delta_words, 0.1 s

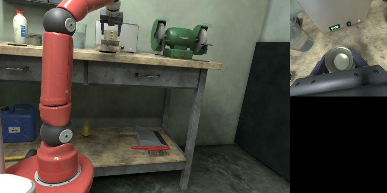R -192 -59 1101, -13 74 66, 98 1 18, 74. Camera 948, 2 25 97, 100 -9 0

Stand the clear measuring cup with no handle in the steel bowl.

R down 12 tipaway 0 close 4
